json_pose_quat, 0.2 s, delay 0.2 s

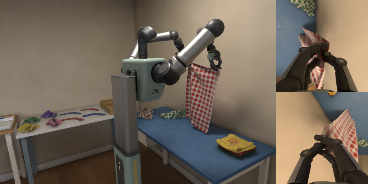R 632 -168 1427, 50 -1 -86, -69 59 -41, 0, tips 0 6 141, 23 -11 141, 0 18 152, -23 -10 141. L 635 142 1443, 50 0 -86, 86 -9 50, 0, tips 0 -1 141, 23 6 141, 0 -15 149, -23 5 142. Base. Camera -630 -1044 1559, 51 84 -21, 85 -53 -5
{"right": {"position": [0.632, -0.168, 1.427], "rotation": [0.230, -0.434, 0.862, -0.122], "gripper": 0.000, "thumb": [0.000, 0.006, 0.141], "index": [0.023, -0.011, 0.141], "middle": [0.000, 0.018, 0.152], "ring": [-0.023, -0.010, 0.141]}, "left": {"position": [0.635, 0.142, 1.443], "rotation": [0.177, 0.714, 0.650, 0.191], "gripper": 0.000, "thumb": [0.000, -0.001, 0.141], "index": [0.023, 0.006, 0.141], "middle": [0.000, -0.015, 0.149], "ring": [-0.023, 0.005, 0.142]}, "base": [0.000, 0.000, 0.000]}

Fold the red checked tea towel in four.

{"right": {"position": [0.638, -0.169, 1.430], "rotation": [0.230, -0.436, 0.861, -0.121], "thumb": [0.000, 0.019, 0.132], "middle": [0.000, -0.013, 0.139]}, "left": {"position": [0.642, 0.142, 1.442], "thumb": [0.000, -0.014, 0.132], "index": [0.023, 0.005, 0.141], "middle": [0.000, 0.007, 0.140], "ring": [-0.023, 0.006, 0.141]}}
